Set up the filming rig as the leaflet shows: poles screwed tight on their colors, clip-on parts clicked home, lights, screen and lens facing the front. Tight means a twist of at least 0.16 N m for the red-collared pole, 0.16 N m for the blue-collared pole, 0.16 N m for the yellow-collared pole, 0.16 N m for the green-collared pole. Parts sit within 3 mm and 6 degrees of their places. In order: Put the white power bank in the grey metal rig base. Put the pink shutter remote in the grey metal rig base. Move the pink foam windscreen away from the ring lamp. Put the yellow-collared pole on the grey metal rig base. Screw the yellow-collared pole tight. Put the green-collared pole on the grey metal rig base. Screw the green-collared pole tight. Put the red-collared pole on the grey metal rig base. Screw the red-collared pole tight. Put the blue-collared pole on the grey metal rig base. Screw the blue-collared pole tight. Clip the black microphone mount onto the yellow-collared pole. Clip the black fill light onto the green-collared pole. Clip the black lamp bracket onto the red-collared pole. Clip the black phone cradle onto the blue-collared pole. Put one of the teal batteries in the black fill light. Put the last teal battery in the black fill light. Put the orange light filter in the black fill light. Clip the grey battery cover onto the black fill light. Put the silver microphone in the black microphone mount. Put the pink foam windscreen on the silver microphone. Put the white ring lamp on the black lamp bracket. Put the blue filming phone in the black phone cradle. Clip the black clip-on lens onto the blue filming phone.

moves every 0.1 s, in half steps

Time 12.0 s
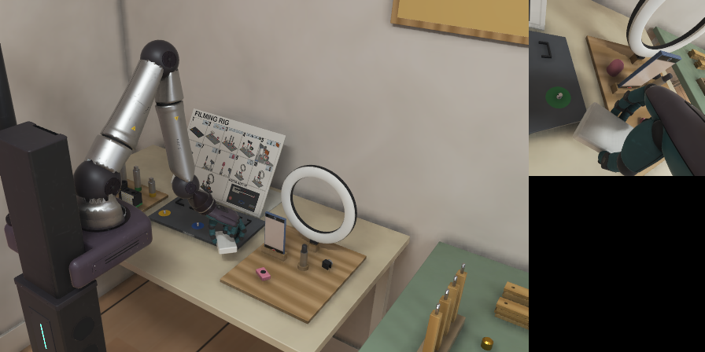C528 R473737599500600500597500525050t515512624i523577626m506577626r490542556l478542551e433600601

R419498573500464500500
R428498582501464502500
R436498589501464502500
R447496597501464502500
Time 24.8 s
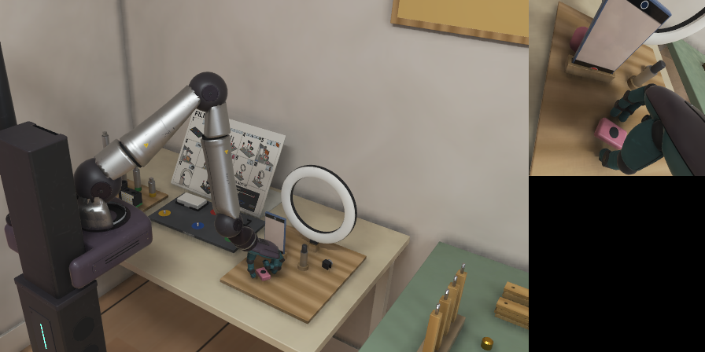C528 R503750575500600500590500544048t515515625i524578626m506578625r490540567l479539559e465614579

hold
Rt500505500i500494500m500495500
Rt500505500i500493500m500495500
Rt500505500i500494500m500495500
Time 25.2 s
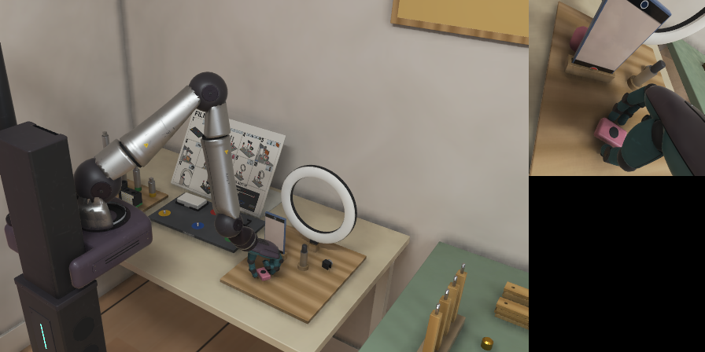C528 R503750575500600500590500544033t515522625i524569626m506571625r490540567l479539559e465614579

Rt500505500i500493500m500495500
Rt500505500i500493500m500495500
Rt500500499i500498499m500495500
Rm500495500
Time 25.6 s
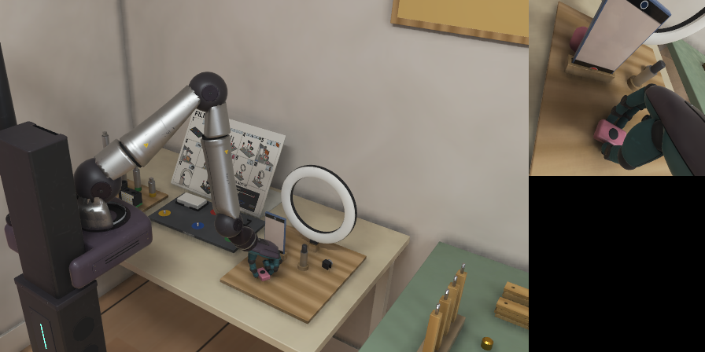C528 R503750575500600500590500544027t515523625i524565626m506566625r490540567l479539559e465614579

Rt500504499i499496499m500500499r500500499
Rt500510498i499494499m500500499l500500499
Rt501515498i499492499m500498499r500500497l500500497
Rt501515497i499492498m500495498r500500497
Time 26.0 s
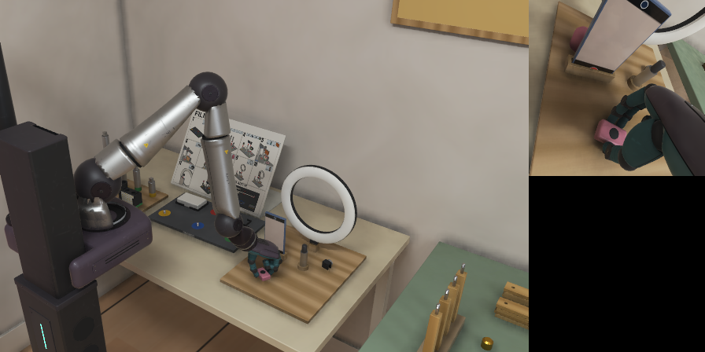C528 R503750575500600500590500544025t514525624i524564626m506566625r490540564l479539558e465614579

R500494500t502513497r500500497l501500497
R500488500r500500497l501501498
R497480499t502513497r500500497l501501498
R497474499i499491498r500500497l500500498
